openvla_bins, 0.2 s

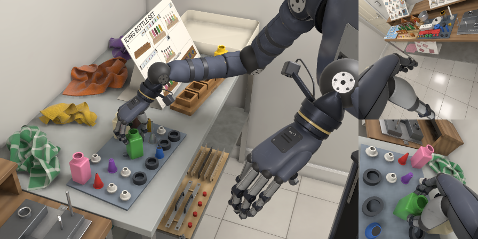R -146 55 1415, 0 79 61, -89 28 -36, 42, tips 15 17 124, 23 73 126, 6 73 126, -10 41 66, -21 39 59. L 145 120 757, 0 79 62, 90 -27 34, 96, tips 15 12 123, 21 -106 124, 4 -106 125, -13 -107 122, -28 -104 102. Camera 997, 0 -79 -62

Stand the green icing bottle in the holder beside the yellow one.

128 128 128 128 128 128 73 129 133 128 128 129 128 127 125 128 128 128 128 128 128 128 128 128 128 128 128 128 255 128 128 128 128 128 128 128 128 128 128 128 128 128 128 128
